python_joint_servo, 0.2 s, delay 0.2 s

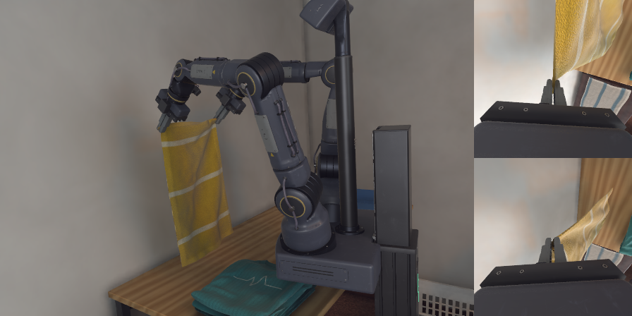R joints -103 31 -100 91 13 52 99, 485 -108 1342, 68 6 -73, -73 13 -67, 5. L joints -1 7 24 84 -32 57 -75, 534 171 1340, 66 -12 -74, -73 13 -67, 3. Torso joints 594. Base. Camera -259 1145 1404, 47 -87 -15, -88 -46 -8
right.servo_j([-1.800, 0.550, -1.740, 1.587, 0.225, 0.910, 1.719])
right.gripper.move(0.005)
left.servo_j([-0.016, 0.120, 0.416, 1.459, -0.551, 0.995, -1.304])
left.gripper.move(0.003)
torso.move(0.594)
base.move(0.000, 0.000, 0.000)

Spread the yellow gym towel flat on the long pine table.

right.servo_j([-1.803, 0.549, -1.743, 1.588, 0.224, 0.909, 1.720])
right.gripper.move(0.007)
left.servo_j([-0.016, 0.118, 0.416, 1.462, -0.553, 0.992, -1.302])
left.gripper.move(0.001)
base.move(-0.006, -0.084, -0.041)
